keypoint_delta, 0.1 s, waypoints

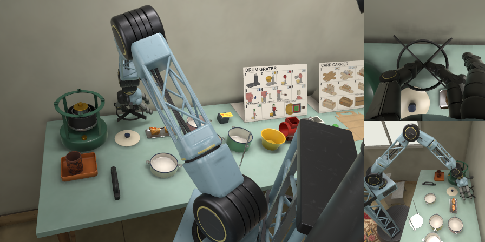R -184 833 1177, -6 90 44, 97 -6 25, 9, tips 0 -18 175, 30 96 176, 0 14 178, -30 102 174. Base. Camera 1695, 6 60 80, 100 -10 0

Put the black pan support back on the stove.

R501438482499501496481502496t500514494i500499500m500476489r500506496 B500499500
